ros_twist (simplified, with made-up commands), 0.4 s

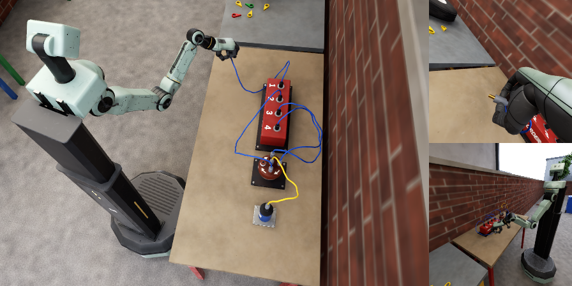R 740 -274 1018, 6 -24 -97, 63 -75 23, 3, tips 22 40 128, 24 70 130, 8 54 76, -13 52 68. Base. Camera -394 -768 2345, 42 24 -88, 41 -91 -6

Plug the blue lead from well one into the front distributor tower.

twist: {linear: {x: -0.143, y: -0.109, z: 0.077}, angular: {x: -0.57, y: 0.30, z: 0.36}}
gripper: {position: 0.000}
thumb: {thumb_x: 0.000, thumb_y: 0.000, thumb_z: 0.000}
index: {index_x: 0.000, index_y: 0.000, index_z: 0.000}
middle: {middle_x: 0.000, middle_y: 0.000, middle_z: 0.000}
ring: {ring_x: 0.000, ring_y: 0.000, ring_z: 0.000}
cmd_vel: {linear: {x: 0.000, y: 0.000}, angular: {z: 0.000}}
